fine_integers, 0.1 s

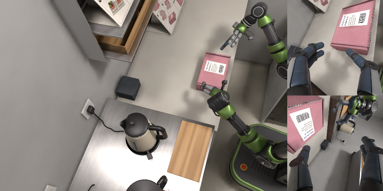R 522 -247 219, 28 92 -26, -35 35 87, 126, tips 0 -76 145, 12 74 147, -12 74 147. L 519 -13 142, 63 -53 -57, -77 -36 -53, 56, tips 0 37 145, 12 -36 147, -12 -36 147. Base. Camera 345 642 1386, 34 -33 -88, -87 -48 -16
52196,-24662,21938,-1705,21895,15600,12610,0,-7552,14515,1152,7389,14671,-1151,7386,14683,51854,-1324,14198,21360,-17835,14560,5620,0,3731,14540,1152,-3597,14681,-1151,-3600,14658,0,0,0

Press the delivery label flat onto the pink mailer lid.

55036,-17973,19436,-1829,22367,16152,12610,0,-7524,14527,1151,7382,14677,-1152,7378,14689,52509,-6615,11418,21385,-17945,14310,3673,0,2552,14538,1151,-2418,14679,-1152,-2421,14656,-12,-14,-4
